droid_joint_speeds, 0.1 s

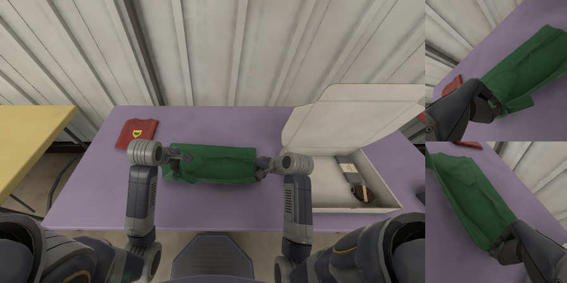R joints 62 2 -54 111 17 -89 -25, 395 -197 66, -18 0 -98, 92 36 -17, 0, tips 15 37 125, 17 51 125, 6 45 63, -10 43 56, -22 42 51. L joints -18 9 10 120 -1 -103 1, 396 145 137, -19 0 -98, -98 11 19, 0, tips 15 -38 125, 17 -51 126, 6 -45 63, -10 -43 56, -22 -42 51. Torso joints 582. Base. Camera 107 0 691, 61 0 -79, 0 -100 0

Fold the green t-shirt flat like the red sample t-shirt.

[-0.20, 0.36, -0.08, -0.12, 0.03, -0.08, 0.56, 1.00, 0.000, 0.000, 0.000, 0.000, 0.000, 0.000, 0.000, 0.000, 0.000, 0.000, 0.000, 0.000, 0.000, 0.000, 0.000, 0.01, 0.38, -0.02, -0.35, -0.14, -0.17, 0.09, 1.00, 0.000, 0.000, 0.000, 0.000, 0.000, 0.000, 0.000, 0.000, 0.000, 0.000, 0.000, 0.000, 0.000, 0.000, 0.000, 0.000, 0.000, 0.000, 0.00]
